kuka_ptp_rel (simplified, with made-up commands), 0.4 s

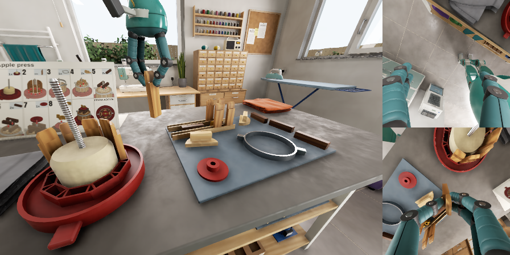R joints 92 65 -68 98 97 -92 30, 485 -213 1040, 5 2 -100, 91 41 6, 8, tips 0 -13 145, 12 13 146, -12 12 146. L joints 98 112 -58 120 -58 108 -52, 275 392 1181, 0 0 -100, 0 -100 0, 126, tips 0 75 145, 12 -74 147, -12 -74 147. Torso joints 484. Base. Head -42 26. Camera 176 -62 1071, 67 -61 -44, -67 -74 0

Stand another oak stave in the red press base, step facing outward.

R: PTP_REL {A1 6.45, A2 -10.15, A3 0.43, A4 0.37, A5 2.74, A6 -2.21, A7 -6.29}
R: GRIP(0.0)
L: PTP_REL {A1 0.22, A2 0.12, A3 0.23, A4 0.05, A5 0.15, A6 0.16, A7 0.10}
SET_torso({t1 -0.8})
